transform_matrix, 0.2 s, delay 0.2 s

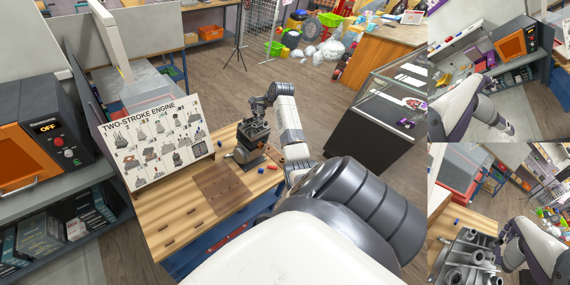R 472 -683 242, -1 0 -100, 90 -44 0, 10, tips 18 29 106, 18 65 108, 6 44 74, -10 41 65, -22 40 59. L 395 466 515, 0 -17 -98, -100 -1 0, 96, tips 15 12 123, 21 -106 124, 4 -106 125, -13 -107 122, -28 -104 102. Base. Head -44 47. Camera 107 -56 817, 49 -48 -73, -70 -72 0
right matrix: 0.440 0.898 -0.006 0.472 0.898 -0.440 -0.004 -0.683 -0.006 -0.003 -1.000 0.242; gripper: 0.010; thumb: 0.018 0.029 0.106; index: 0.018 0.065 0.108; middle: 0.006 0.044 0.074; ring: -0.010 0.041 0.065; little: -0.022 0.040 0.059
left matrix: 0.005 -1.000 0.002 0.395 -0.985 -0.006 -0.174 0.466 0.174 -0.002 -0.985 0.515; gripper: 0.096; thumb: 0.015 0.012 0.123; index: 0.021 -0.106 0.124; middle: 0.004 -0.106 0.125; ring: -0.013 -0.107 0.122; little: -0.028 -0.104 0.102
base: 0.000 0.000 0.000
head: -0.770 0.819

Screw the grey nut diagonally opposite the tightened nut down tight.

right matrix: -0.383 0.924 0.005 0.475 0.924 0.383 0.000 -0.684 -0.001 0.004 -1.000 0.242; index: 0.017 0.065 0.107; ring: -0.010 0.040 0.066; little: -0.021 0.039 0.060
left matrix: 0.005 -1.000 0.002 0.395 -0.985 -0.006 -0.173 0.466 0.173 -0.001 -0.985 0.514
